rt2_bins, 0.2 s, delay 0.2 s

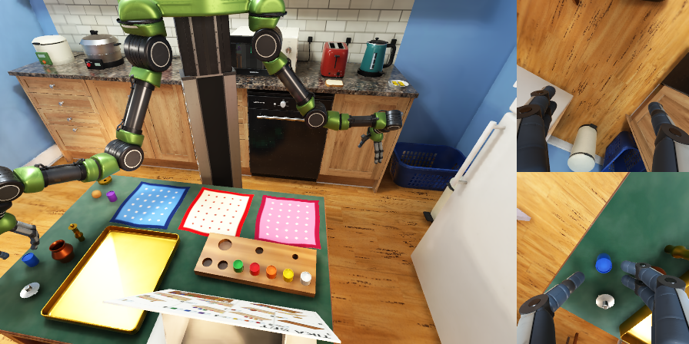R 456 -703 879, 0 0 -100, -29 96 0, 51, tips 0 -35 145, 12 34 146, -12 34 147. L 253 739 773, 0 0 -100, -100 0 0, 126, tips 0 75 145, 12 -74 147, -12 -74 147. Base. Camera 1105 -160 1534, -74 25 -63, 32 95 0

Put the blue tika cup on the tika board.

0 128 127 118 128 128 128 149 128 128 128 128 128 128 128 128 128 128 128 128 128 128 128 0 128 128 128 128 128 128 128 128 128 128 128 128
